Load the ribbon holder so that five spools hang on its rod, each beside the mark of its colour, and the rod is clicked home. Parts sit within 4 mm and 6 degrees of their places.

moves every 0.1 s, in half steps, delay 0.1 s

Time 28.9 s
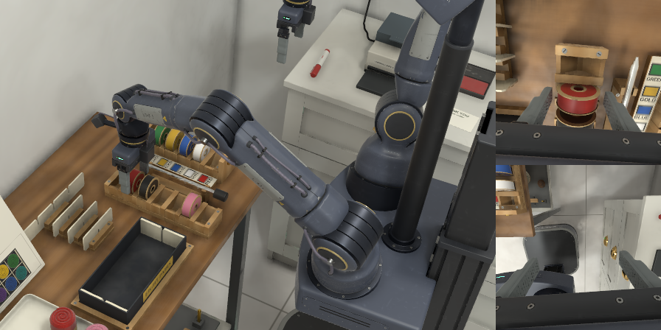C543 R548783663500600500538500593110e624716644 L461840600500600500545500589070e508746548

hold
L502500499
L502500499
hold
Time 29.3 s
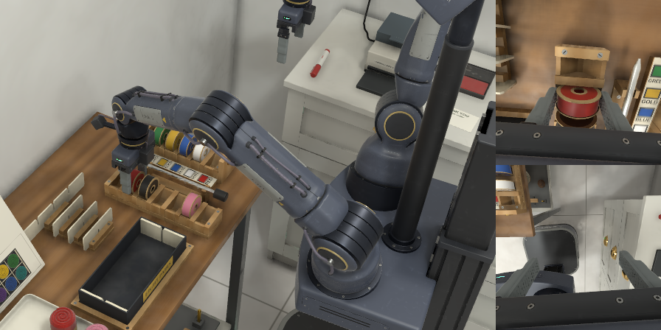C543 R548783663500600500538500593110e624716644 L461841600500600500545500589057e508746548

hold
L502500499500500500495
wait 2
L502482499
L504460499
L504428501501500502500
L512406505
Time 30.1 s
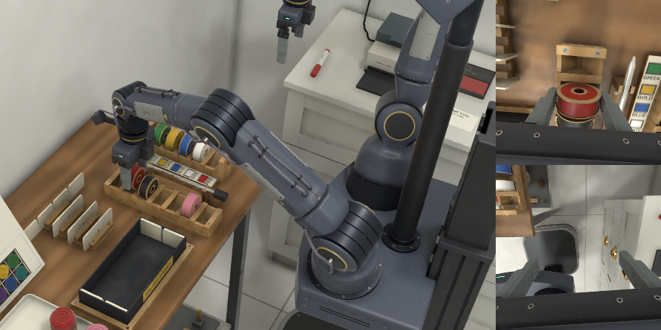C543 R548783663500600500538500593110e624716644 L461834600500600500545500589057e510743547

L540408521
L568430535
L591462548
L601484552
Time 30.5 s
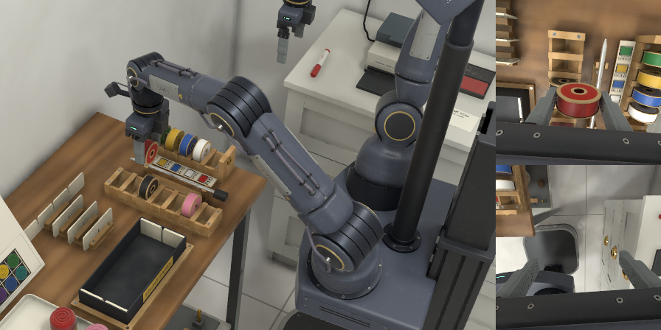C543 R548783663500600500538500593110e624716644 L473819606499600500545500589057e518735547

L604496555
L604500555
L604504555
L598512550
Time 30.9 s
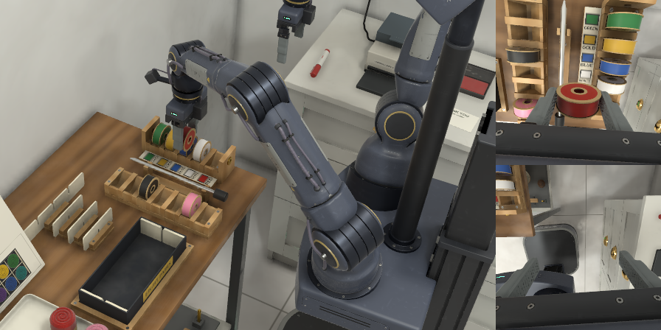C543 R548783663500600500538500593110e624716644 L492819617499600500545501589057e524731551

L581540541
L561566533
L532566515e491524530
L511548503
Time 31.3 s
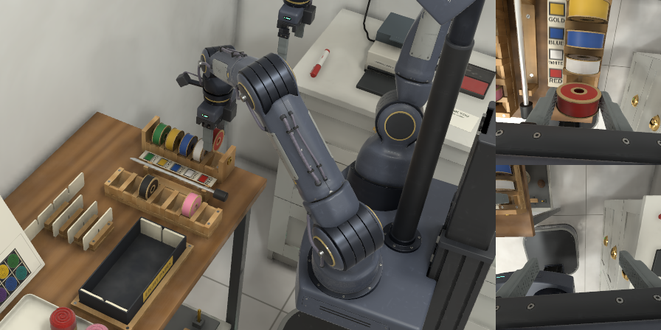C543 R548783663500600500538500593110e624716644 L507830625499600499545501589057e528733560

L503524497
L501508497
hold
hold
L499502496
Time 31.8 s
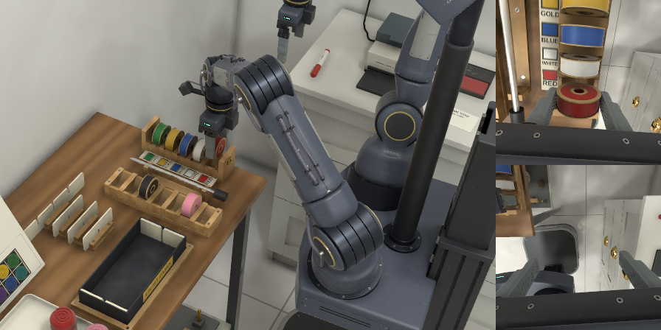C543 R548783663500600500538500593110e624716644 L507834625499600500545500589057e527734561

L499506496
L499518496
L499528498
L501530497
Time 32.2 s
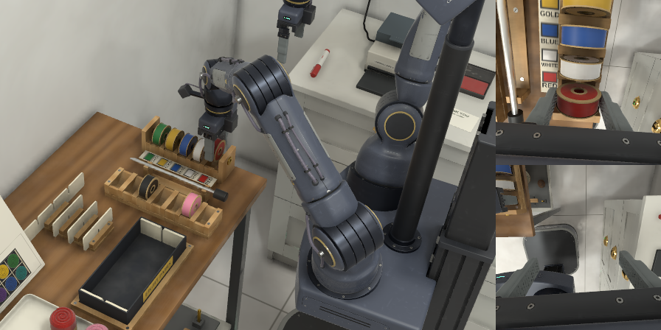C543 R548783663500600500538500593110e624716644 L507836625499600500545500589057e526735562

L502524499500500500513
L502512499
hold
hold
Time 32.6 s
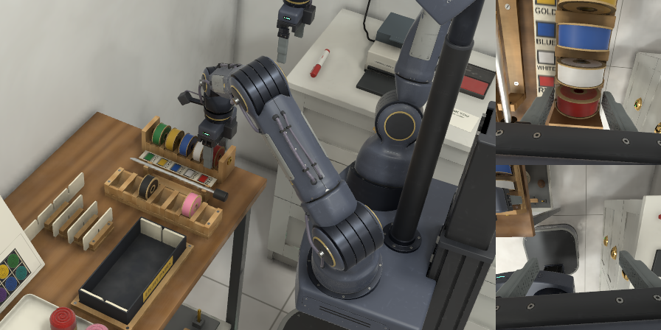C543 R548783663500600500538500593110e624716644 L507841625500600500545501589070e525737564

hold
hold
L501480497
L502460493500500500468
L505438471
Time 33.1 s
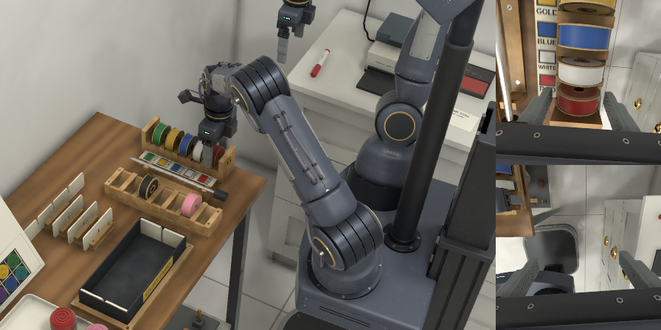C543 R548783663500600500538500593110e624716644 L507838625500600500545500589070e526737563

L509432443
L513450410
L515482390
L516510386
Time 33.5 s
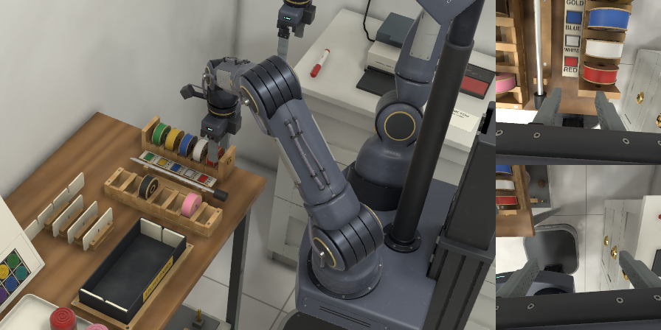C543 R548783663500600500538500593110e624716644 L509828612499600500545500589039e529728551

L516524394
L511534429
L506536467
L503524491
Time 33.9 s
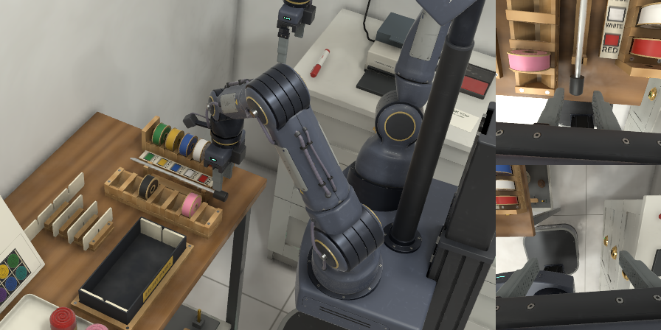C543 R548783663500600500538500593110e624716644 L512834594500600500545500589038e531723539

L503510497
hold
hold
L499512498
L499528498502500499500
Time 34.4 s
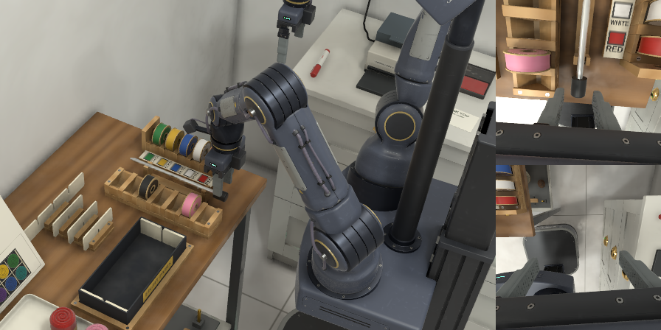C543 R548783663500600500538500593110e624716644 L512835594500600500545501589038e531723540

L501540497
L502540499
L502530499
L501516497500500500462
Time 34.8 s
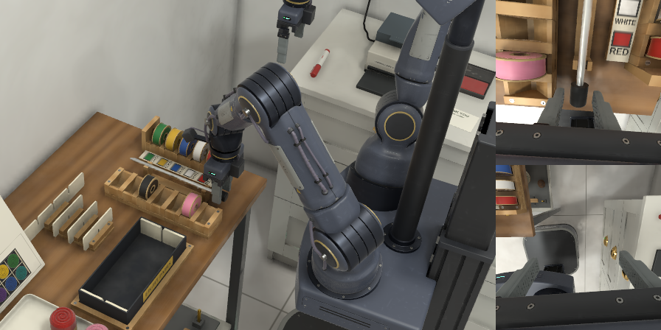C543 R548783663500600500538500593110e624716644 L512843594500600500545500589038e528726543

L501506497
L501502497
L500500500
hold
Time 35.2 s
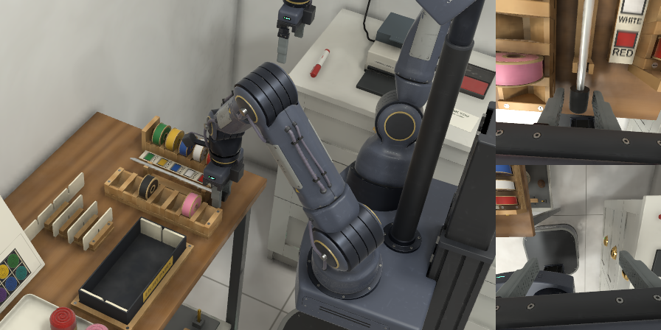C543 R548783663500600500538500593110e624716644 L512845594500600500545500589038e527727545

hold
hold
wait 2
L505488496
L509478495
